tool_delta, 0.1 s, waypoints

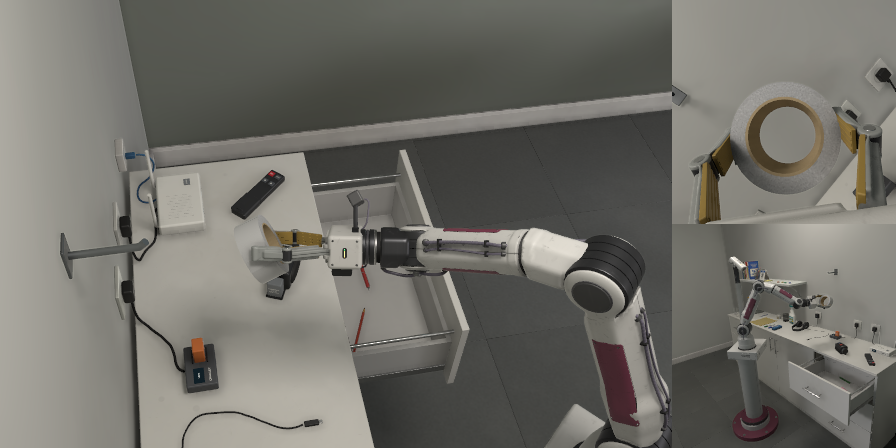R -91 1121 890, -100 6 4, 7 61 79, 112. Camera 1754, 3 76 64, 100 -4 0

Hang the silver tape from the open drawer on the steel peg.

R510435525504504502490
